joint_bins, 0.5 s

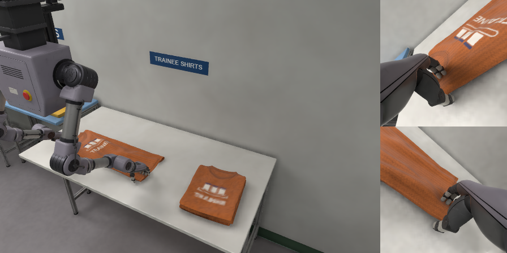R joints -34 1 95 0 -20 1, 249 -277 818, 8 0 -100, 100 0 8, 56, tips 15 11 125, 24 82 125, 5 83 125, -14 83 122, -36 83 109. L joints -33 8 94 6 -20 1, 255 318 817, 7 0 -100, -100 0 -7, 55, tips 15 -12 125, 24 -82 125, 5 -82 126, -14 -83 122, -35 -82 109. Torso joints 660. Base. Camera -662 -1059 1900, 76 38 -53, 46 -89 2

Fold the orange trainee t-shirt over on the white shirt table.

128 128 127 128 128 128 119 127 133 128 128 125 128 128 127 128 129 124 128 129 124 128 128 128 128 128 128 128 107 128 117 127 127 134 127 128 132 127 129 134 128 129 133 128 128 128 128 128
